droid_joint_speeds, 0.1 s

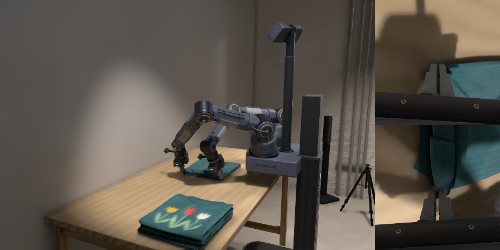R joints -48 98 26 50 -41 91 84, 282 208 31, -17 -49 -85, 0 -87 50, 5. L joints 39 61 31 88 -27 32 0, 541 208 32, 18 -49 -85, 0 -87 50, 2. Torso joints 585. Base. Camera -372 1843 604, 47 -87 -16, -88 -47 0

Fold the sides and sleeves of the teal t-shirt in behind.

[0.06, -0.10, 0.02, 0.18, -0.01, -0.21, 0.07, 0.94, -0.17, -0.09, -0.19, 0.05, -0.08, -0.08, 0.16, 1.00, 0.001, 0.000, 0.000, 0.00]
